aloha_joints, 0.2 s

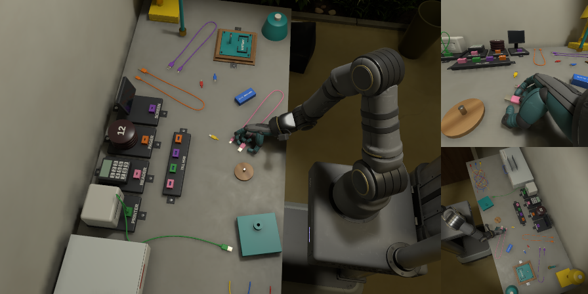R joints 65 33 13 137 107 45 -111, 386 -139 2, 37 60 -71, 85 -52 0, 15, tips 14 20 90, 14 59 92, 6 36 63. Torso joints 542. Base. Camera 438 381 1047, 2 -44 -90, -99 -12 4
[1.141, 0.584, 0.230, 2.383, 1.866, 0.786, -1.943, 0.18, 0.014, 0.020, 0.090, 0.014, 0.059, 0.092, 0.006, 0.036, 0.063, 0.542, 0.000, 0.000, 0.000]

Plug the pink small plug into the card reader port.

[1.150, 0.570, 0.221, 2.421, 1.871, 0.802, -1.970, 0.18, 0.014, 0.020, 0.090, 0.014, 0.059, 0.092, 0.006, 0.036, 0.063, 0.542, 0.000, 0.000, 0.000]
